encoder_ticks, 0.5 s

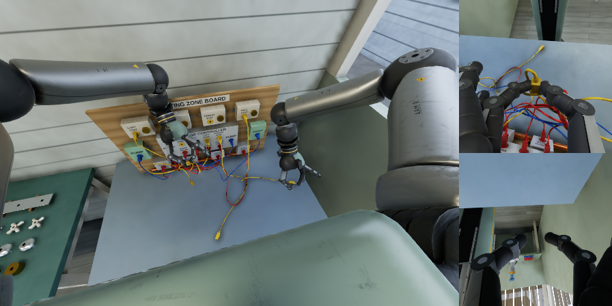R joints 104 44 -136 107 -79 25 -132, 328 -347 186, -57 -14 -81, 13 -99 8, 25, tips 0 -22 145, 23 102 129, 0 21 146, -23 103 129. L joints 107 11 -124 76 -72 63 61, 469 55 306, -61 -21 -76, -10 98 -20, 6, tips 0 13 143, 23 -79 145, 0 -11 146, -23 -77 145. Torso joints 857. Base. Camera 128 -19 775, 58 -14 -80, -24 -97 0
3237,2546,500,3270,1145,2329,541,25,0,-22,145,23,102,129,0,21,146,-23,103,129,3266,2176,635,2910,1228,2770,2739,6,0,13,143,23,-79,145,0,-11,146,-23,-77,145,857,0,0,2048

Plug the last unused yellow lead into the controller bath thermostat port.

3237,2546,500,3270,1145,2329,541,25,0,-22,144,23,102,129,0,21,146,-23,103,129,3266,2176,635,2910,1228,2771,2738,0,0,-22,120,23,-79,145,0,39,100,-23,-78,145,857,0,0,2048
